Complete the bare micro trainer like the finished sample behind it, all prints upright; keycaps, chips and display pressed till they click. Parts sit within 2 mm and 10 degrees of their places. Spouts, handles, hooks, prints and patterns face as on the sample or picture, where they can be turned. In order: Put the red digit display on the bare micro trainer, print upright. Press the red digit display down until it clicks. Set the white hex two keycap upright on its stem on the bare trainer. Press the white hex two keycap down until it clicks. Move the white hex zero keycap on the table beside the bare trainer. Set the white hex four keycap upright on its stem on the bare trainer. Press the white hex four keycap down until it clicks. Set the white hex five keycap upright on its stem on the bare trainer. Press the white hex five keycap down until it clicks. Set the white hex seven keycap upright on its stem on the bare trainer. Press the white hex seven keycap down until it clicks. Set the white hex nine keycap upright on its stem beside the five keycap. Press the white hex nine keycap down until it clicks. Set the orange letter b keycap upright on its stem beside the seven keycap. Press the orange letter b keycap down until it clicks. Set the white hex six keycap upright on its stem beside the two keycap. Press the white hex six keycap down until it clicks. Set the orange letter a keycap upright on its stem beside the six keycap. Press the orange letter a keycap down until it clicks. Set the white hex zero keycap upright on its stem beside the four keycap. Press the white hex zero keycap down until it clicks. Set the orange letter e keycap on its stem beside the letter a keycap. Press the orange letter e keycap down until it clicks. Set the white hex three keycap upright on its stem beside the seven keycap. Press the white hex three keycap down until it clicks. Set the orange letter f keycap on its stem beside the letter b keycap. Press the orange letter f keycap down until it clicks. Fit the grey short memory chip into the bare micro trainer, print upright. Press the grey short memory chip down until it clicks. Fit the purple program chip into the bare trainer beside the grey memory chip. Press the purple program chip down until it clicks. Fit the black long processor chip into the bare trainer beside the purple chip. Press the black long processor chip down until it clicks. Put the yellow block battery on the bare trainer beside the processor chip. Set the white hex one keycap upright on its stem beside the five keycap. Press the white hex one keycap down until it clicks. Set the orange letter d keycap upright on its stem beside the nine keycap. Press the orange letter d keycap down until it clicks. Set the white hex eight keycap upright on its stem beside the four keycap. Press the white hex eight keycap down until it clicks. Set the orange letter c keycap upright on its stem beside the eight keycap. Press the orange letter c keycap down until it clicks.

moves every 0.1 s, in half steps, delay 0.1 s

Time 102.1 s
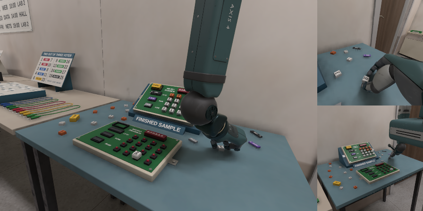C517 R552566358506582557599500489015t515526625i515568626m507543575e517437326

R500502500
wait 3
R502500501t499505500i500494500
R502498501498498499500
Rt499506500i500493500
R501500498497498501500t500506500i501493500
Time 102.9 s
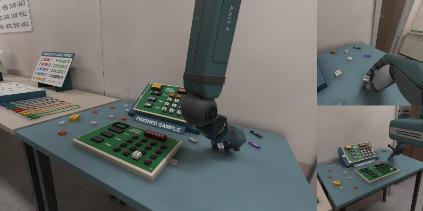C517 R552566358506582557599500490012t515528625i515565626m507543575e517437326

R500500500490494502500t500505500i500493500
R503498504479484501500t500502499i500497499m500500499
R504498506465468499500t500501499
R505498509451452496500m500500498
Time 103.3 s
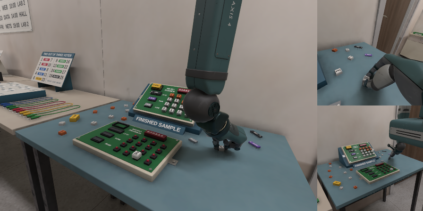C517 R552566358503586551600500495005t515532625i515560627m507543575e517435326

R503498512441434489500
R500496513436418481500
R496498513439410471500
R495500511443406462500
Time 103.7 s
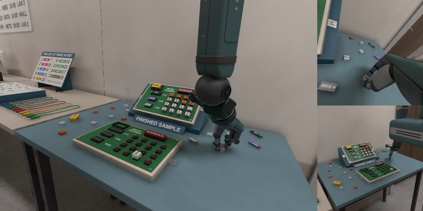C517 R552566359495598520595499531006t516531625i515560626m507544573e515428328

R489502508450408452500
R486502507456412444500
R486504502464426441500
R488506501473442445500
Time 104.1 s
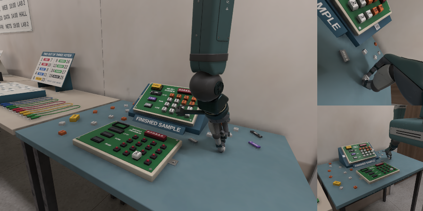C517 R552566359530594484550498586006t515531625i515560626m507544573e513429332

R492504498483462456500
R494504499491476469500
R496502498497488483500
hold
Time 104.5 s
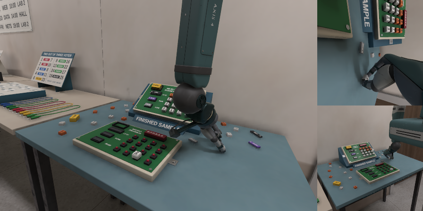C517 R551566359562577487521500598006t515531625i515560626m507544573e512435334

R500500500500500500500
hold
Ri500499500
R502500501503506508500t500501500
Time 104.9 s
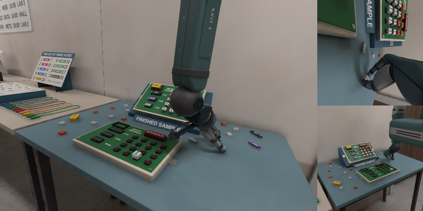C517 R551566359564575488519500598006t515531625i515560626m507544573e512436334

R504498500505514518500t500499500i500501500
R508496502509526533500t500497500i500503500
R509496500514538544500t500495500i499505500
R512494499525556554500t500492500i499509500m500500501
